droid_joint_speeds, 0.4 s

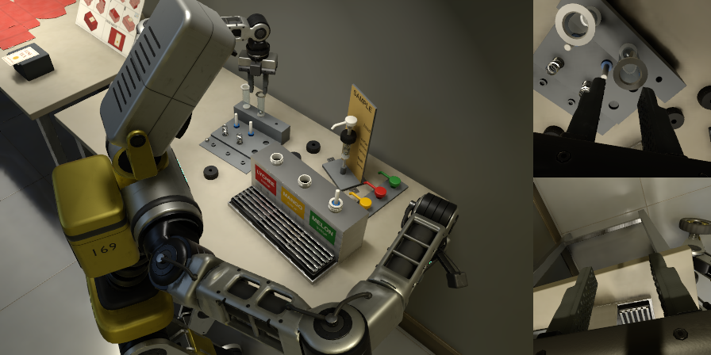R joints 124 60 -121 96 -74 87 -76, 449 -340 243, 0 0 -100, -96 -29 0, 50. L joints 103 67 -107 77 96 -86 -115, 470 461 174, 0 1 -100, 83 -56 -1, 32. Torso joints 405. Base. Camera -2 -694 1062, 28 64 -72, 92 -40 0

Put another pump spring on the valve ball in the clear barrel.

[0.00, 0.00, 0.00, 0.00, 0.00, 0.00, 0.00, 0.55, -0.19, 0.37, -0.05, 0.73, -0.20, 0.26, 0.38, 0.71, 0.000, 0.000, 0.000, 0.000]
